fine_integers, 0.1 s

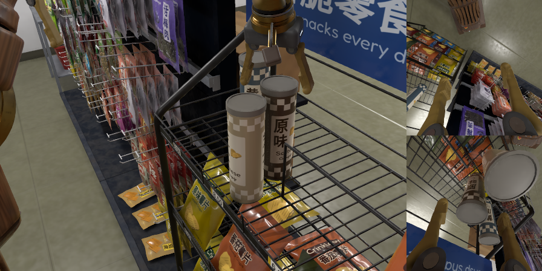R 450 -506 222, 25 -3 -97, 13 99 0, 100. L 430 -10 284, 0 0 -100, 0 100 0, 100. Camera -195 -597 533, 79 29 -55, 31 -95 -7
44954,-50639,22248,1863,28782,-210,10000,42986,-1003,28437,13,-31405,-77,10000

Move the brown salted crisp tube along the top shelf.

46156,-50941,18223,1845,28736,-271,10000,43019,-1035,28432,13,-31412,-68,10000
